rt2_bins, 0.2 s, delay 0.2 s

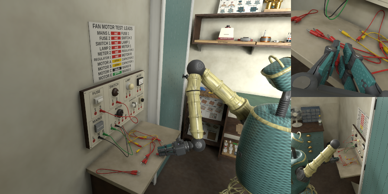R 658 15 809, 95 10 -29, 10 -99 -1, 11. Base. Camera 617 921 1500, 15 -93 -34, -99 -17 2

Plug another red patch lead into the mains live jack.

0 125 107 151 128 135 108 242 128 128 128
